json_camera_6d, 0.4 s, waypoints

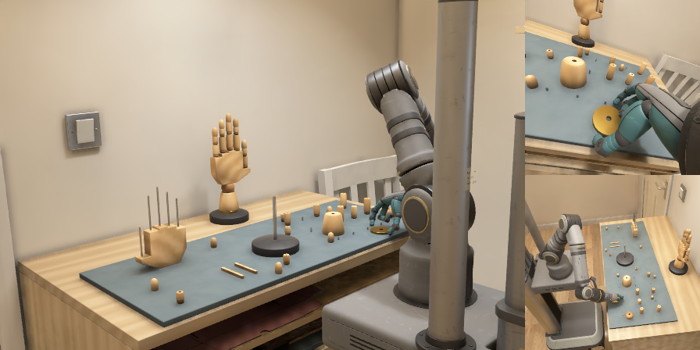R 293 130 1494, -40 92 1, -40 -19 90, 43, tips 13 1 100, 13 77 101, 5 37 63. Base. Camera 474, -3 -98 -21
{"arm": {"position": [0.293, 0.130, 1.494], "rotation": [-0.826, -0.349, -0.442, -0.402, -0.186, 0.897], "gripper": 0.043, "thumb": [0.013, 0.001, 0.100], "index": [0.013, 0.077, 0.101], "middle": [0.005, 0.037, 0.063]}, "base": [0.000, 0.000, 0.000]}

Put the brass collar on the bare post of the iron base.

{"arm": {"position": [0.293, 0.139, 1.496], "rotation": [-0.826, -0.349, -0.442, -0.401, -0.186, 0.897], "gripper": 0.032, "thumb": [0.013, 0.009, 0.091], "index": [0.013, 0.068, 0.091], "middle": [0.005, 0.037, 0.062]}, "base": [0.000, 0.000, 0.000]}
